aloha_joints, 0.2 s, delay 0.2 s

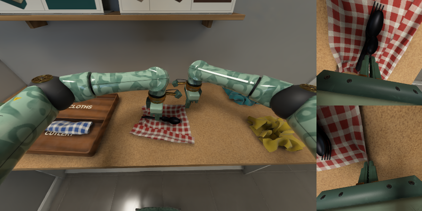R joints 96 27 -90 74 117 -103 -10, 606 -162 843, 1 1 -100, 100 -1 1, 2. L joints 99 12 -92 88 120 -105 15, 508 5 863, 0 0 -100, -100 8 0, 5. Torso joints 232. Base. Head 0 46. Camera 194 0 1266, 70 0 -72, 0 -100 0
[1.732, 0.202, -1.611, 1.528, 2.091, -1.840, 0.263, 0.04, 1.679, 0.468, -1.568, 1.298, 2.042, -1.790, -0.169, 0.02, 0.232, 0.000, 0.000, 0.000, 0.001, 0.799]

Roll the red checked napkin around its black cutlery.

[1.729, 0.201, -1.611, 1.529, 2.083, -1.836, 0.265, 0.04, 1.679, 0.468, -1.568, 1.298, 2.042, -1.790, -0.169, 0.03, 0.232, 0.000, 0.000, 0.000, 0.001, 0.798]
